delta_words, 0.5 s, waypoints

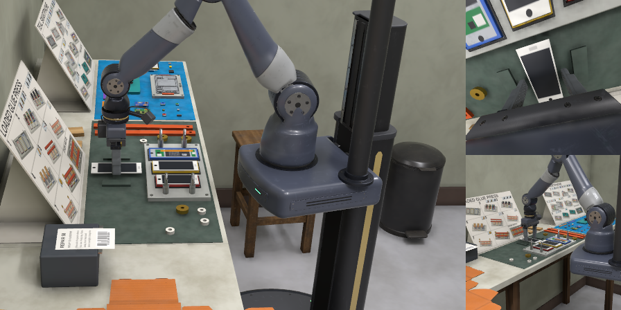R -238 876 1705, 1 100 0, 14 0 -99, 69. Base. Camera 900, 3 44 90, 100 -7 0

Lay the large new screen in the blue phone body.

R down 4 tipaway 0 close 22 B500500500
